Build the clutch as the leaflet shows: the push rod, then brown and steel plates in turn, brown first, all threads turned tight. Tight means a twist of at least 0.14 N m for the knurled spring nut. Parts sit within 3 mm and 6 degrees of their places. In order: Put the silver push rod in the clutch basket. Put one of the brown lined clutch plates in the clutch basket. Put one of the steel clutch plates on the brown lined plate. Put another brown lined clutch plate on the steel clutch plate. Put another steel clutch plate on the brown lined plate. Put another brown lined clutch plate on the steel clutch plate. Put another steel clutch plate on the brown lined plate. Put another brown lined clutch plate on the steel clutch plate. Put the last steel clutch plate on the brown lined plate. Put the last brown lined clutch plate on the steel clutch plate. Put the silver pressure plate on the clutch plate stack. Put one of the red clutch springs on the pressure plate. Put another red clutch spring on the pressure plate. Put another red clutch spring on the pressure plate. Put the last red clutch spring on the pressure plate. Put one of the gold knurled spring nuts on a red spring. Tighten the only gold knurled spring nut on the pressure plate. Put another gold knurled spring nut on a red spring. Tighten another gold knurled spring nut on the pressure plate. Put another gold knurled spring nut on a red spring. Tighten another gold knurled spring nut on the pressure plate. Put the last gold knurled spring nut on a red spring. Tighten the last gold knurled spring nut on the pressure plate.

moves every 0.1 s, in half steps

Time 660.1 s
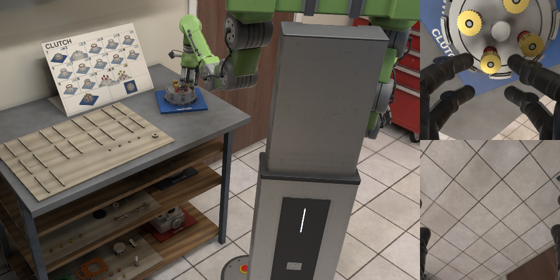C534 R659724626500600500400500507126t518426647i518574647m482574647r482426647e630690561 L487722683500600500524500597032t518524647i518476647m482477647r482524647e514678613

Li500505500m500505500r500495500
Lt500494500i500505500m500505500r500495500
Lt500494500i500505500m500505500r500495500
Lt500494500i500505500m500505500r500495500
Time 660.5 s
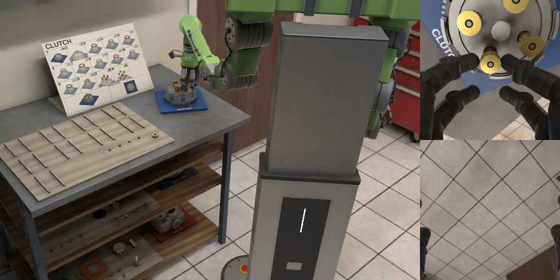C534 R659724626500600500400500507126t518426647i518574647m482574647r482426647e630690561 L487722683500600500524500597018t518516647i518482647m482483647r482517647e514678613

Lt500499500i500505500m500505500r500495500
Lt500500499i500501500m500505500r500495500
Lm500505500r500495500
Li500500499m500505500r500495500
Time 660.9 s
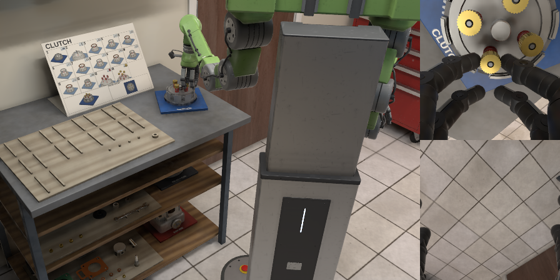C534 R659724626500600500400500507126t518426647i518574647m482574647r482426647e630690561 L487722683500600500525500597017t518517647i518483647m482488647r482513647e514678613

Lm500505500r500494500
Lm500505500r500494500
Lt500495499i500507498m500506498r500494498
Lt500486494i500520491m500518490r500483490
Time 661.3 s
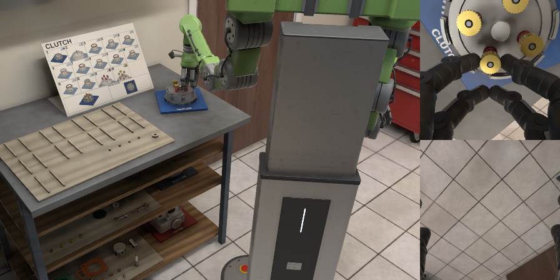C534 R659724626500600500400500507126t518426647i518574647m482574647r482426647e630690561 L487722683500600500524500597015t518515647i518484646m482494646r482506646e514678613

Lt500478489i500532483m500528481r500472481
Lt500475487i500535481m500531479r500469479
Li500534481
hold
L502496497502502501500
L501496496503516500500
L500496493501530498500
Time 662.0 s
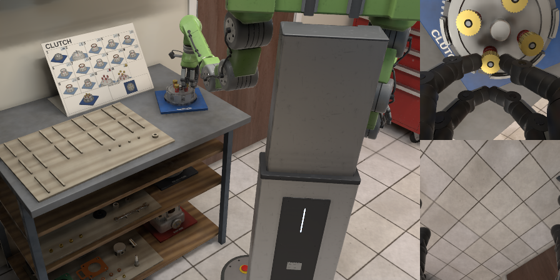C534 R659724626500600500400500507126t518426647i518574647m482574647r482426647e630690561 L487722683500600500528500596013t519514646i518485646m482495645r482505645e514679613

L500496490500538500500
L500496490500540500500
L501496491500540500500
L501496491500538500500
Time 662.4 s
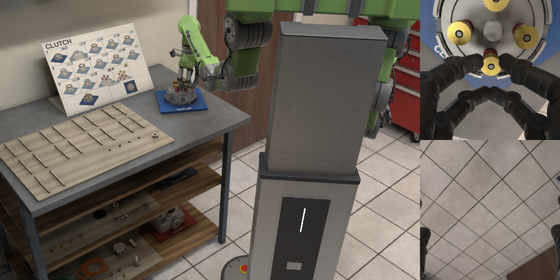C534 R659724627500600500400500507126t518426647i518574647m482574647r482426647e630690561 L486722682500600500553499585012t519514646i518487646m482495645r482505645e513678612

L503496490500540500500
L503496490500540500500
L503498490500540500500i501532482
L501498491500538500500
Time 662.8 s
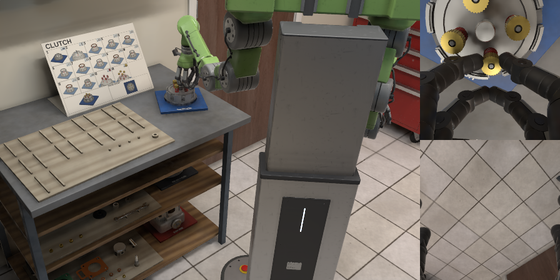C534 R659724627500600500400500507126t518426647i518574647m482574647r482426647e630690561 L485722681500600500571499570012t520515646i518486646m482495645r482505645e513677611

L500498493500526500500
L502498494
hold
Li501532482
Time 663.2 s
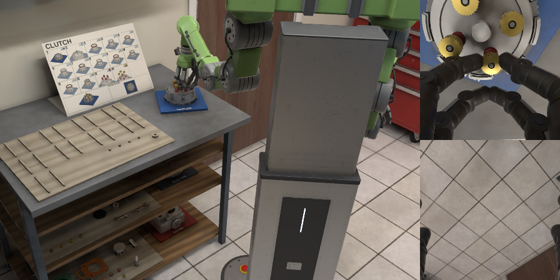C534 R659724626500600500400500507126t518426647i518574647m482574647r482426647e630690561 L485722681500600500581500559012t520515646i518486646m482495645r482505645e513677611

L502496497i502532482
Li502532482
Li502532482
Li502532482
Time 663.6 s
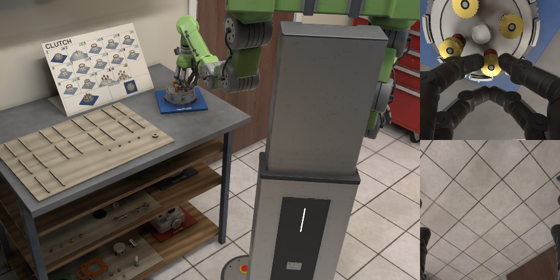C534 R659724627500600500400500507126t518426647i518574647m482574647r482426647e630690561 L485722681500600500581500558012t519515646i518487646m482495645r482505645e513676611

Li502531482
Lt499483492i502521490m500521488r500479488
Lt500496499i500505499m500505498r500495498
Lt500501500i500499500m500498500r500502500
Lt500501500i500499500m500497500r500503500
Lt500501499i500499499m500497499r500503499
L502500497t500501500i500498500m500497500r500503500
